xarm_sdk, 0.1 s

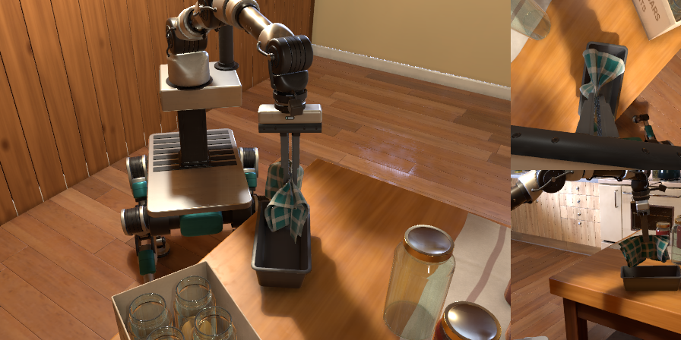R 704 184 960, 12 3 -99, -25 -97 -6, 6. Camera 1534 -47 1540, -82 15 -55, 17 98 1
arm.set_servo_cartesian([703.9, 184.1, 959.5, -176.6, -6.2, -14.9])
arm.set_gripper_position(41)

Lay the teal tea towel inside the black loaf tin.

arm.set_servo_cartesian([712.1, 169.0, 949.4, -176.7, -6.4, -14.9])
arm.set_gripper_position(48)
